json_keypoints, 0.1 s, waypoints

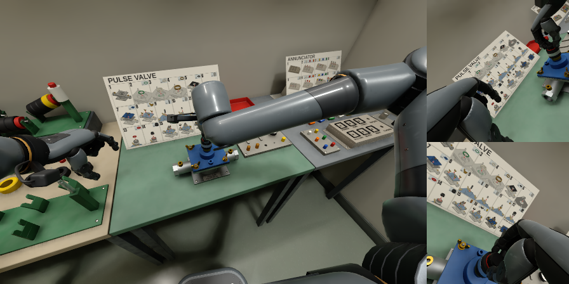R 517 -40 180, 2 -1 -100, 100 -9 2, 23, tips 17 26 124, 25 66 125, 6 65 125, -13 40 67. L 418 242 219, 19 -5 -98, -95 24 -20, 46, tips 17 -4 124, 27 -89 125, 6 -44 75, -13 -40 66. Base. Head -8 45. Camera 131 -11 535, 70 -10 -71, -14 -99 0
{"right": {"points": [514.1, -38.8, 300.4, 495.4, -38.3, 179.9, 537.7, -42.3, 180.9], "thumb": [16.6, 26.2, 124.1], "index": [25.2, 65.8, 125.3], "middle": [5.6, 64.5, 125.1], "ring": [-13.1, 40.3, 66.9]}, "left": {"points": [395.5, 248.2, 336.9, 386.6, 249.7, 212.7, 449.6, 234.0, 225.7], "thumb": [17.0, -3.6, 123.7], "index": [27.4, -88.8, 125.2], "middle": [5.6, -43.9, 74.8], "ring": [-13.1, -40.4, 66.3]}, "base": [0.0, 0.0, 0.000], "head": [-0.139, 0.785]}

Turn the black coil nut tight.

{"right": {"points": [513.1, -38.8, 299.8, 502.7, -38.7, 179.6, 528.1, -41.4, 180.1], "thumb": [18.5, 46.9, 117.8], "index": [24.3, 57.3, 122.1], "middle": [5.6, 57.1, 121.6], "ring": [-13.1, 40.3, 64.9]}, "left": {"points": [395.4, 248.1, 337.0, 386.4, 249.2, 212.8, 449.5, 233.5, 225.8], "thumb": [17.3, -3.4, 123.7], "index": [27.7, -88.9, 125.2], "middle": [5.6, -43.9, 74.9], "ring": [-13.3, -40.3, 65.8]}, "head": [-0.154, 0.785]}
